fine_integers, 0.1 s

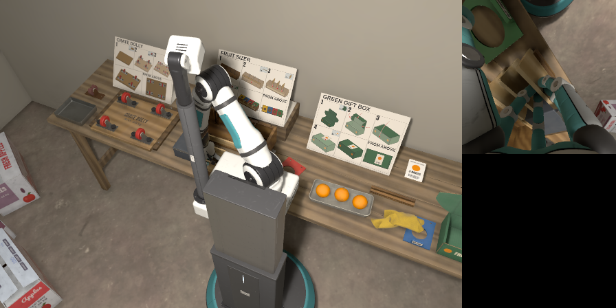R 246 374 106, 10 0 -100, 0 100 0, 83, tips 0 -119 127, 10 -3 148, 10 11 149, -10 11 149, -10 -3 147. Base. Camera -729 -339 1653, 54 32 -78, 44 -90 -7
24620,37418,10621,62,30440,-14,8285,0,-11863,12702,954,-322,14752,996,1091,14933,-1006,1095,14923,-985,-326,14736,0,0,0

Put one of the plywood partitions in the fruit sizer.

24422,37500,12679,266,30438,-24,6780,0,-11855,12709,-13,-26,14187,196,602,14592,-272,629,14558,20,-13,14191,0,2,-2
